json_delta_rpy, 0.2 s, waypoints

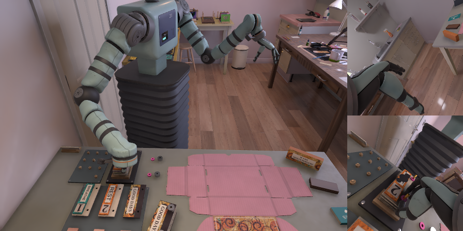R 99 -515 865, -19 -7 -98, -34 94 0, 8, tips 15 24 91, 15 54 91, 5 37 63. L 525 183 1116, 0 0 -100, -100 0 0, 81, tips 13 10 103, 18 -89 104, 3 -90 105. Base. Camera 527 -976 1519, -34 75 -57, 92 40 -3

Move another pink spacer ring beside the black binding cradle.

{"right": {"position": {"x": 0.0, "y": 0.0, "z": -0.1}, "grip": 0.06, "thumb": {"thumb_x": 0.3, "thumb_y": 1.0, "thumb_z": 0.0}, "index": {"index_x": -0.4, "index_y": -3.7, "index_z": 0.0}, "middle": {"middle_x": 0.2, "middle_y": 0.1, "middle_z": 0.4}}, "left": {"position": {"x": 0.1, "y": -0.1, "z": 0.0}, "rotation": {"roll": -0.1, "pitch": -0.1, "yaw": 0.0}}}
